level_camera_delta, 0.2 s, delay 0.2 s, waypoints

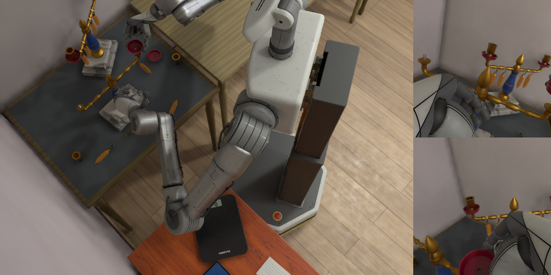R -362 1408 953, -25 74 -62, -93 0 38, 33, tips 13 16 134, 17 81 135, 7 48 68, -11 47 60. L -373 1471 793, 15 64 75, 98 0 -19, 29, tips 15 -28 134, 24 -73 136, 7 -74 136, -11 -75 132. Base. Camera 1702, -6 92 38, 100 7 0

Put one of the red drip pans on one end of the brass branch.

R501507500500500500485t500512499i501490498m500500500r500499500 L499499500500500500499t500500500i500500500m500500500 B500500500
